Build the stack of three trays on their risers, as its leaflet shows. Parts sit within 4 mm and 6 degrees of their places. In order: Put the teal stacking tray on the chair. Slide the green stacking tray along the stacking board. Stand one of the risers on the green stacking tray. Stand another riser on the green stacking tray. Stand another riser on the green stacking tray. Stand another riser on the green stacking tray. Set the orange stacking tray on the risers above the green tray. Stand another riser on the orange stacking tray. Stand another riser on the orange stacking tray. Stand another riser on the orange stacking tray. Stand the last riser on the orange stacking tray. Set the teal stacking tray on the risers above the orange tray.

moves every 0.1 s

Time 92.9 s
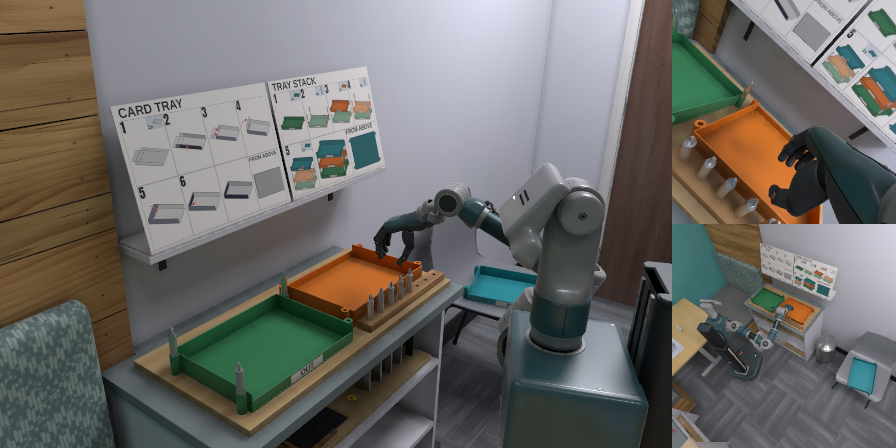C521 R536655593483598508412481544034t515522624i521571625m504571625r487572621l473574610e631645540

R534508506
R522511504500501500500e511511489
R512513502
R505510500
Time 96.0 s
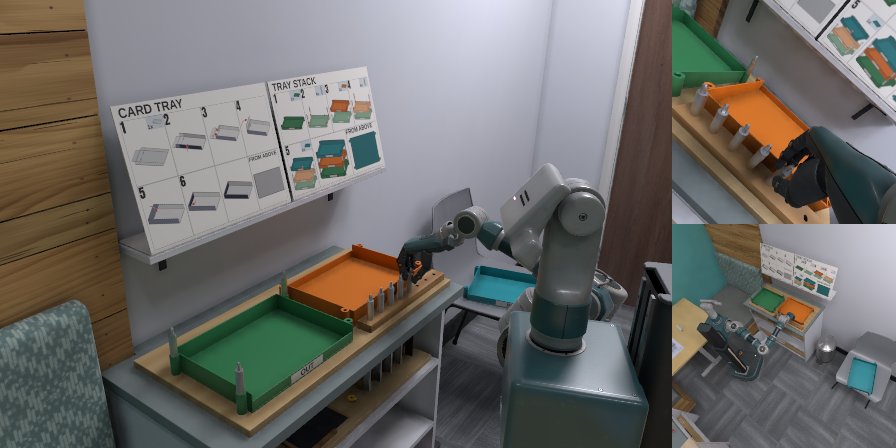C521 R547669595483598509413481545008t515534624i521558625m504558625r487553621l473555610e638651533

R499481499m501495499e497496504
R499472498t500509497e493496507
R499461497
R496453495500499500500
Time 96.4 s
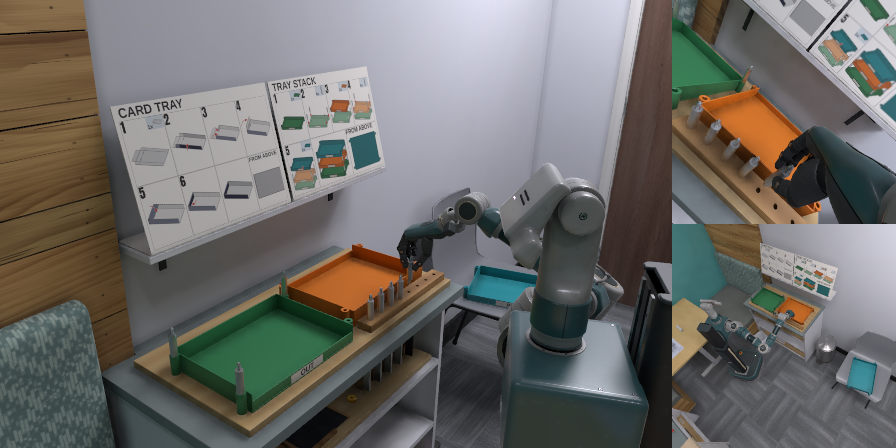C521 R547658595483598509413480545008t515534624i521557625m504558626r487552621l473555610e636649535

R488453486500497500500
R480459476500496499500
R472469467500494499500e482490514
R468477462500493499500e482492513
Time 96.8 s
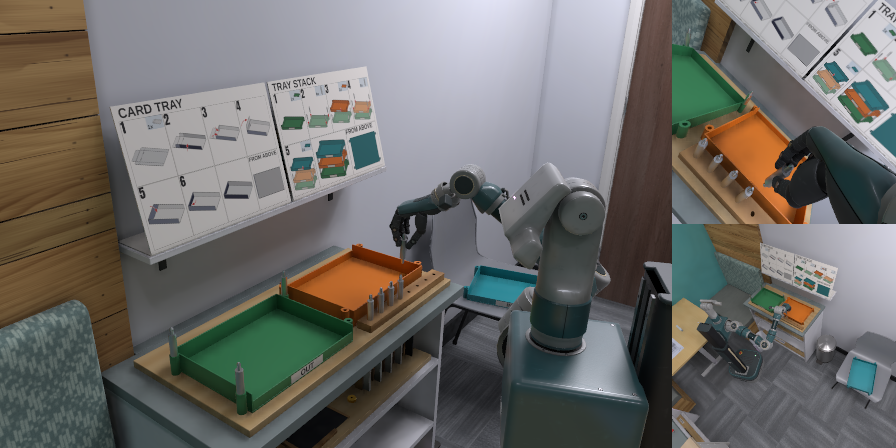C521 R539642587483598508410481540008t515534624i521557625m504558626r487552621l473555610e630643541

R466482460500493499500e481490513
R465483459500493499500e480488513
R465485458500492499500
R465488458499492500500
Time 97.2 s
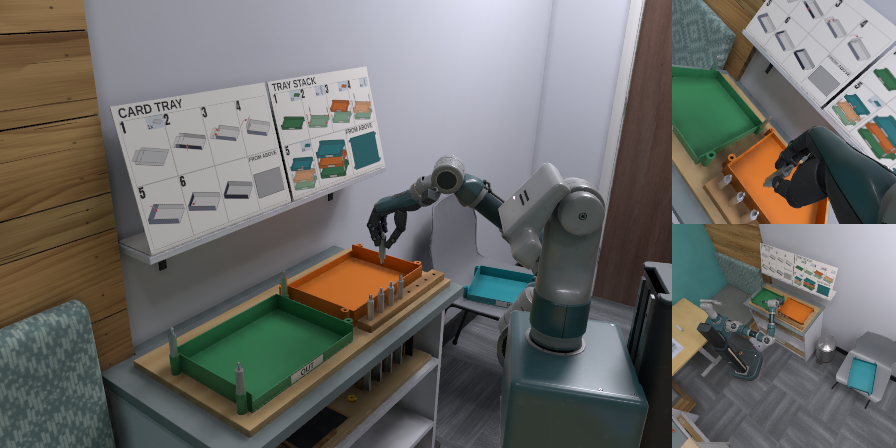C521 R524635570484598506406483530008t515534624i521557625m504558626r487552621l473555610e621638547

R465497458499492500500
R466507460500492499500
R471523466500494499500
R478535473500495500500
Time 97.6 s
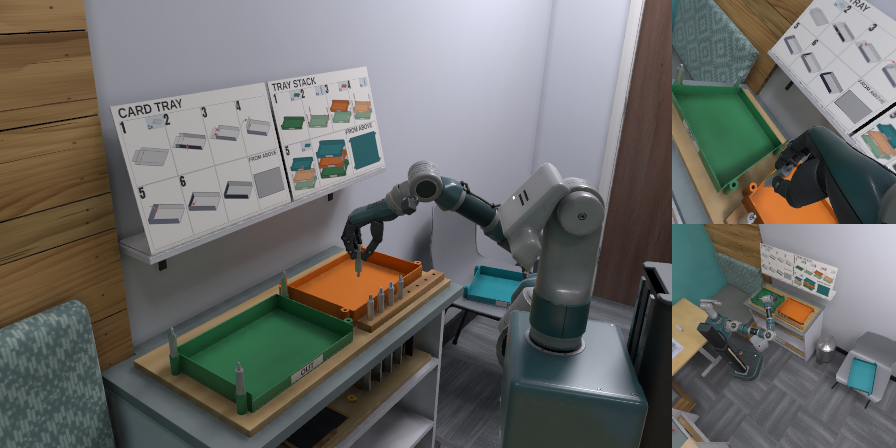C521 R512636556484599504404484521008t515534624i521557625m504558626r487552621l473555610e614633551

R487540482
R494538490500498500500
R498531495e510507496
R500522498
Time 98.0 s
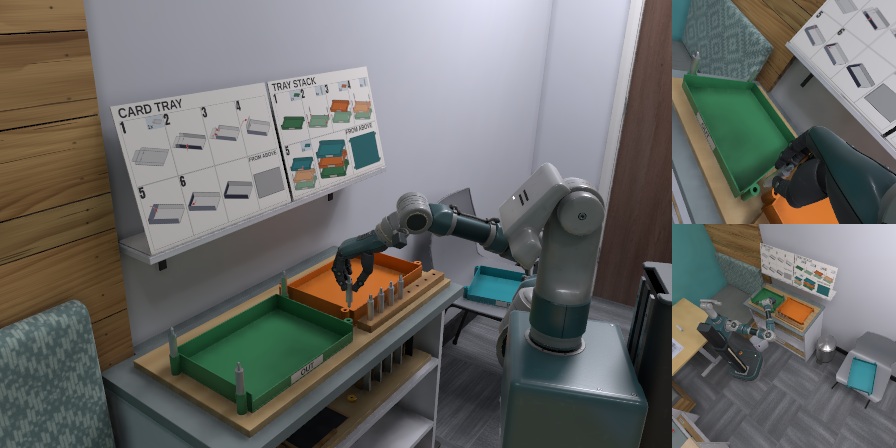C521 R506652549485599503403485517008t515534624i521557625m504558626r487552621l473555610e616634550

R500511499
hold
hold
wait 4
R501499498
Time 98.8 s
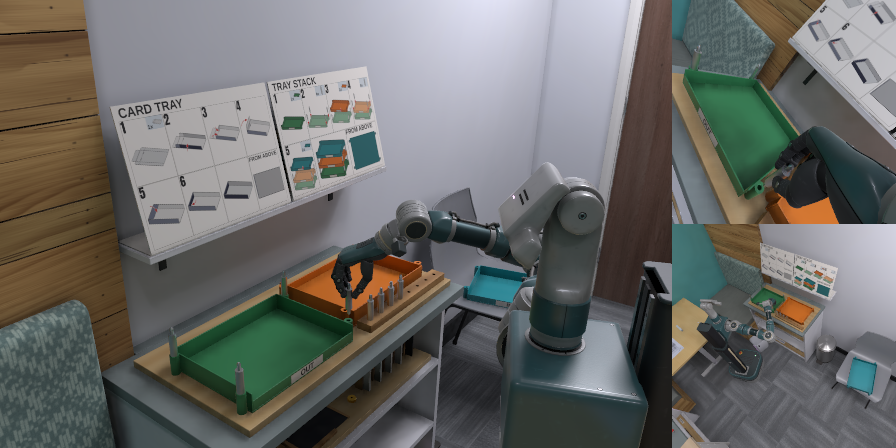C521 R506657549485599503403484517008t515534624i521557625m504558626r487552621l473555610e617635549

hold
hold
Rt499509498m500494498
R501500499
R500504500499500501500
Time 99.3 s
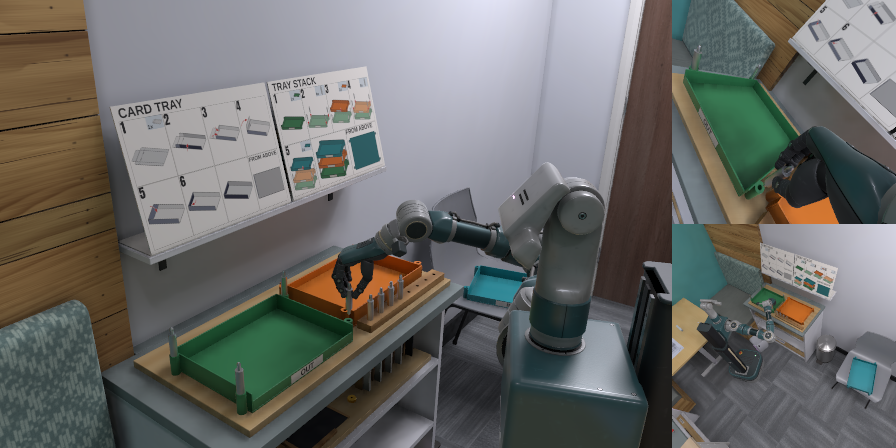C521 R506657549485599503403484517008t515533624i521557625m504557626r487552621l473555610e617635549

R500508500498500502500
R500510500
R501510499
R500509499
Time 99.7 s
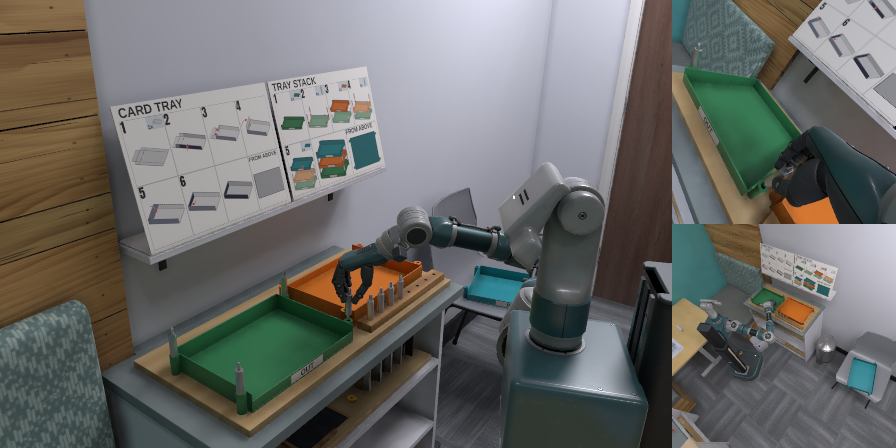C521 R506661550483599501403483517008t515533624i521557625m504557626r487552621l473555610e619636548

R500508499
R500508499
R501508499
hold
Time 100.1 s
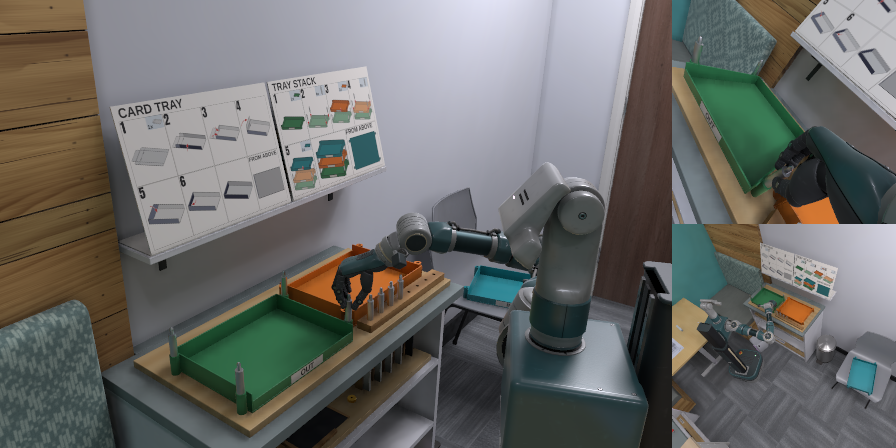C521 R506664550483599501403483517008t515533624i521557625m504557626r487552621l473555610e619636548

hold
R500501499
hold
Rt500507498i500497499m500496498
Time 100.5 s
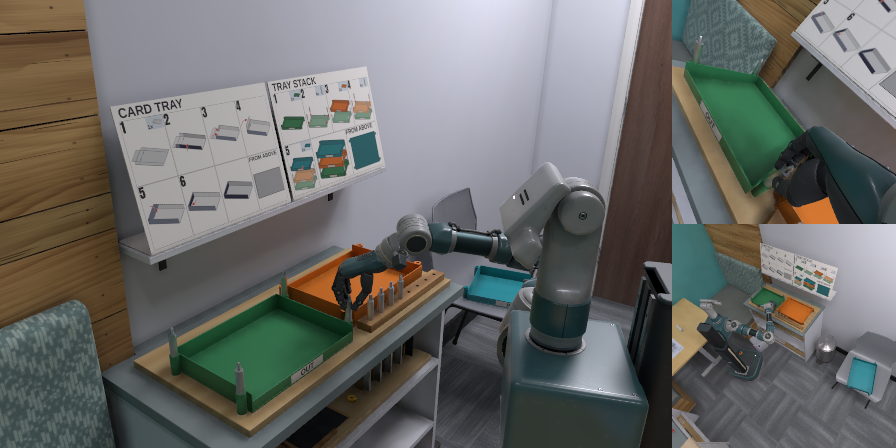C521 R506664550483598501403483517008t515534624i521557625m504557626r487552621l473555610e619636548

Rt500502499i500499499m500499499
Rt500499500i500501500m500501500r500501500l500501500
Rt500498500i500501500m500501500r500502500l500502500
Rt500498500i500502500m500502500r500503500l500503500
Rt500498500i500503500m500503500r500503500l500503500
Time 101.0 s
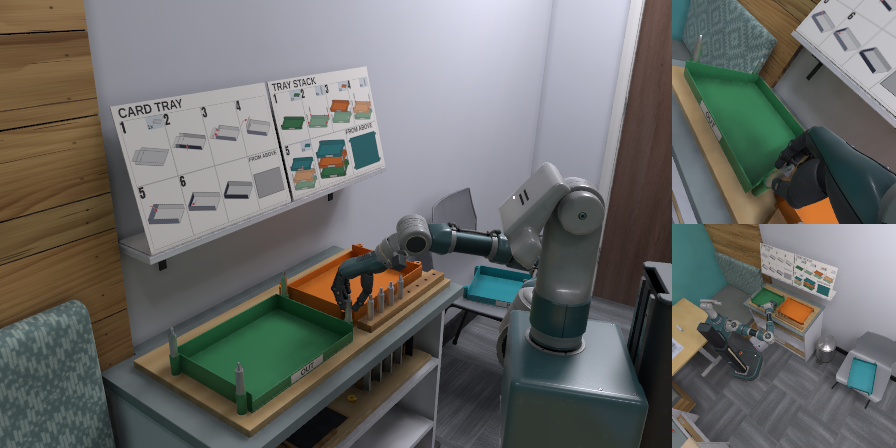C521 R506665550483599501403483517012t515531624i522558625m504559626r487554621l473556610e619636548

Rt500495500i500506500m500507500r500507500l500507500
Rt500493500i500509500m500509500r500512500l500509500
Rt500495500r500512500
Rl500508500
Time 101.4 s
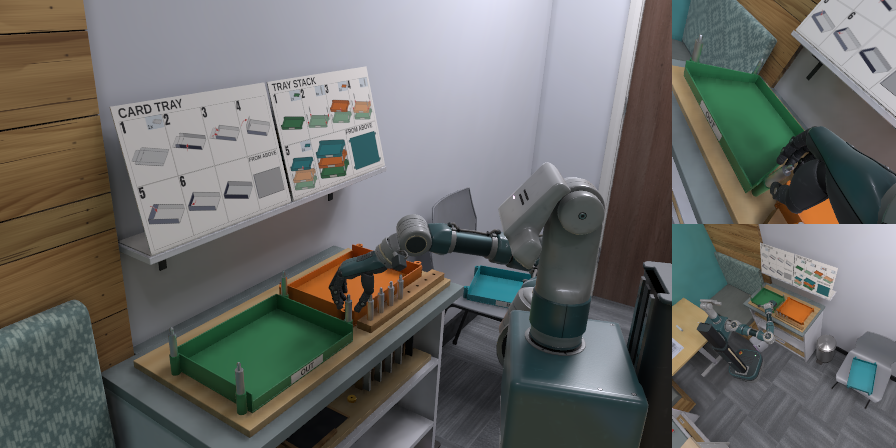C521 R506665550483599501403483517026t515525624i522567625m504567626r487565621l473565610e619636548

Rl500506500
hold
R501497498
R500487498
